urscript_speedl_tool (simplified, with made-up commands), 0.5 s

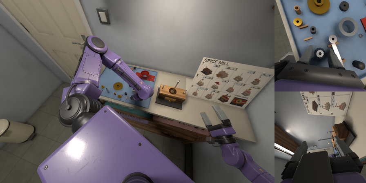R 395 483 174, -14 0 99, 0 100 0, 94. L -22 639 358, -35 87 36, 72 0 69, 52. Base. Head 40 58. Camera 662, 0 85 53, 100 0 0

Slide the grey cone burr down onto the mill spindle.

right: speedl(in_tool([0.000, 0.000, 0.000, 0.00, 0.00, 0.00]), a=5)
right: rq_move(0)
left: speedl(in_tool([0.001, 0.000, -0.001, -0.01, 0.00, 0.01]), a=5)
left: rq_move(191)
set_base([0.000, 0.000, 0.000])
set_head([0.00, 0.00])
